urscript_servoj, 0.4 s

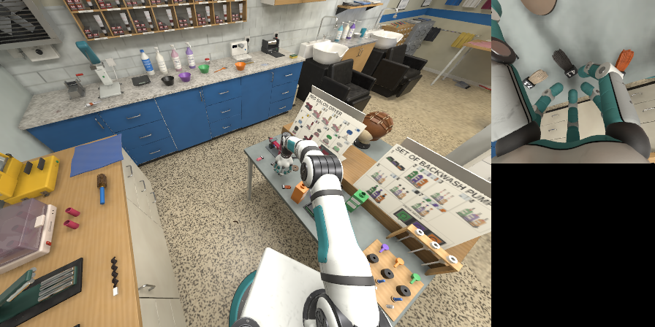R joints -24 71 55 0 55 -134, 700 285 52, 0 0 -100, -93 37 0, 93, tips 0 -119 127, 25 -8 147, 13 18 146, -14 18 146, -25 -8 147. Torso joints 762. Base. Head 25 50. Camera 14 222 903, 58 27 -77, 42 -91 0
servoj([-0.4173, 1.2352, 0.9528, 0.0003, 0.9544, -2.3411])
rq_move(105)
set_thumb([0.000, -0.119, 0.127])
set_index([0.025, -0.008, 0.147])
set_middle([0.013, 0.018, 0.146])
set_ring([-0.014, 0.018, 0.146])
set_little([-0.025, -0.008, 0.147])
set_torso([0.762])
set_base([0.000, 0.000, 0.0000])
set_head([0.4377, 0.8729])

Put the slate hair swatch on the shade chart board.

servoj([-0.4161, 1.2396, 0.9505, 0.0001, 0.9515, -2.3416])
rq_move(104)
set_base([0.000, 0.000, 0.0001])
